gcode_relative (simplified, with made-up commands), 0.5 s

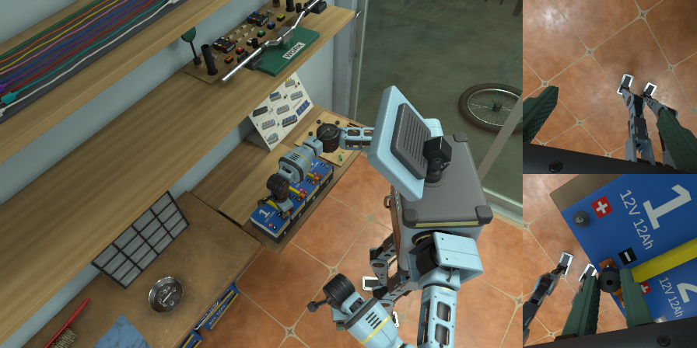R 530 -46 148, 0 0 -100, 65 -76 0, 23. L 312 381 229, 0 0 -100, 15 -99 0, 104. Base. Camera 357 728 1474, 17 -59 -79, -98 -10 -14

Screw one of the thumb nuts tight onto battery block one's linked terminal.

T1 G91 G1 X-0.2 Y1.3 Z-21.1 A0.0 B0.0 C0.0 S0.0
